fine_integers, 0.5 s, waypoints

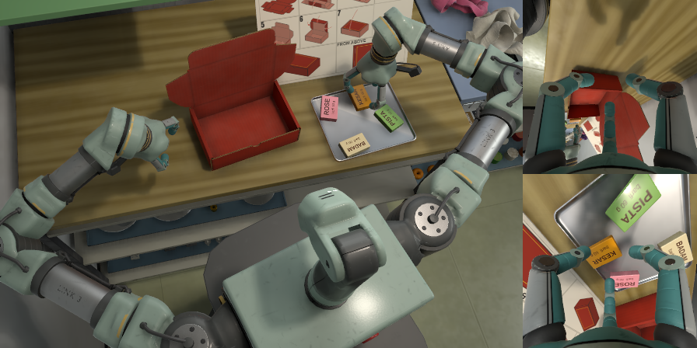R 434 -433 67, 0 0 -100, -36 93 0, 64, tips 0 -40 146, 35 20 146, -35 20 146. L 498 105 141, 30 -30 -91, 70 71 0, 53, tips 0 35 147, 30 -17 146, -30 -17 146. Base. Camera -37 176 1116, 34 -22 -91, -47 -88 4
43396,-43251,6663,5684,-30881,-35,6369,0,-3966,14643,3458,1967,14646,-3480,1991,14623,49814,10451,14097,10335,25266,-2285,5303,0,3478,14651,2975,-1730,14605,-2967,-1732,14631,0,0,0

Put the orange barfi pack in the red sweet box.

43378,-43220,2309,5432,-30909,-53,4170,0,-2766,14643,2436,1355,14646,-2480,1391,14623,49822,10447,14095,10336,25264,-2283,5322,0,3502,14669,2978,-1708,14589,-2988,-1754,14637,-4,2,-1
